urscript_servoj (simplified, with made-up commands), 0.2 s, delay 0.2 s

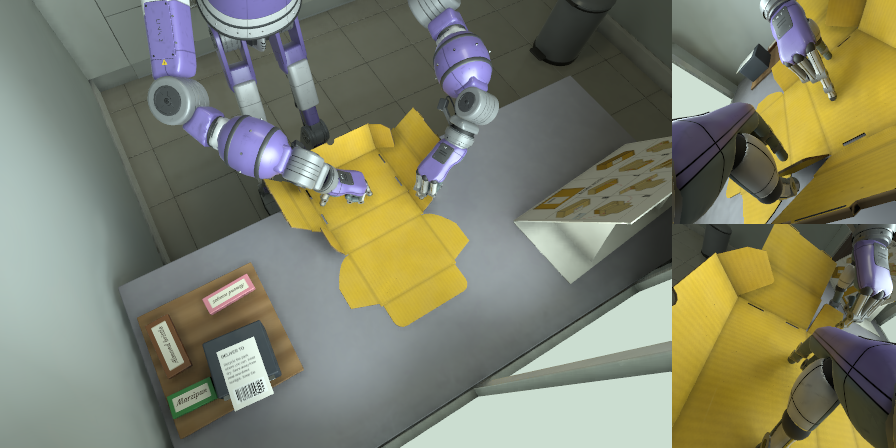R joints 64 25 -58 74 74 -57 -45, 511 -36 12, 1 0 -100, 26 97 0, 73, tips 15 -14 122, 15 106 124, 6 43 74, -10 40 66. L joints 67 27 -46 60 82 -58 -72, 603 132 54, 22 -4 -97, -23 97 -9, 13, tips 15 -28 124, 15 -68 125, 6 -43 75, -10 -40 67. Torso joints 479. Base. Camera 920 -320 935, -35 22 -91, 48 88 3
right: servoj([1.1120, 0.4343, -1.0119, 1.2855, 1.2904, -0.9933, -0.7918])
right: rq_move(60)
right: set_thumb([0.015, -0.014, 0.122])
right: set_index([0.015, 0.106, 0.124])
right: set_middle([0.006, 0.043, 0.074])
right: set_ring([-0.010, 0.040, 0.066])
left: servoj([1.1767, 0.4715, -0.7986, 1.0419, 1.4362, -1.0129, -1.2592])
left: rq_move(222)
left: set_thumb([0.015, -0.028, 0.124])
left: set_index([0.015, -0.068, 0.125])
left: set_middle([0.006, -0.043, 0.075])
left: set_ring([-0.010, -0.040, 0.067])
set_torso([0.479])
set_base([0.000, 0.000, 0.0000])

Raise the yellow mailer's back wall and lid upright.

right: servoj([1.1023, 0.4262, -1.0136, 1.2581, 1.2976, -0.9833, -0.8186])
right: rq_move(101)
right: set_thumb([0.013, -0.008, 0.123])
right: set_index([0.016, 0.100, 0.126])
right: set_ring([-0.010, 0.040, 0.067])
left: servoj([1.1816, 0.4680, -0.7982, 1.0329, 1.4376, -1.0148, -1.2635])
left: rq_move(246)
left: set_thumb([0.015, -0.035, 0.125])
left: set_index([0.016, -0.061, 0.125])
